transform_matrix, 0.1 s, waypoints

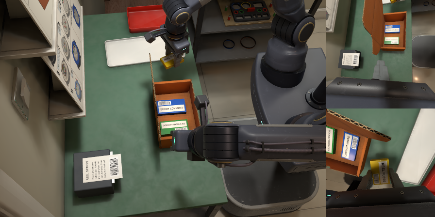R 474 -163 119, 0 0 -100, 39 -92 0, 44. L 507 203 245, 21 -44 -87, -97 1 -24, 0. Base. Camera 620 555 1035, -8 -49 -87, -99 12 3
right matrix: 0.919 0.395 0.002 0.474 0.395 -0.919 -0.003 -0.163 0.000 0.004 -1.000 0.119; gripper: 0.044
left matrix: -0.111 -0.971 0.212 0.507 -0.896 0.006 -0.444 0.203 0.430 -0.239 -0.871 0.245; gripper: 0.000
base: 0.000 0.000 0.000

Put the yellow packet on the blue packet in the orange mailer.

right matrix: 0.996 0.094 -0.001 0.485 0.094 -0.996 -0.006 -0.065 -0.001 0.006 -1.000 0.113; gripper: 0.037
left matrix: -0.111 -0.970 0.217 0.507 -0.896 0.003 -0.444 0.203 0.430 -0.244 -0.869 0.245
